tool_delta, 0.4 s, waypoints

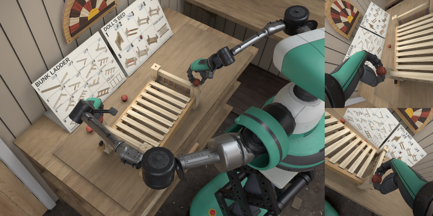R 150 1108 931, -1 100 -2, -86 0 51, 24, tips 14 26 124, 24 64 126, 5 65 125, -10 42 56, -22 42 51. L -255 1045 689, 0 100 0, 0 0 -100, 24, tips 16 -25 124, 24 -64 125, 6 -64 125, -10 -42 56, -22 -41 52. Base. Camera 1320, 0 82 58, 100 0 0

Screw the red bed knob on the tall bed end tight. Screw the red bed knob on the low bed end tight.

R498501503499498574485t505528490i497484494m500489495r500500500l500500500 L499501503500500574485t502476493i498514496m500512496r500500500l500499500 B500500500
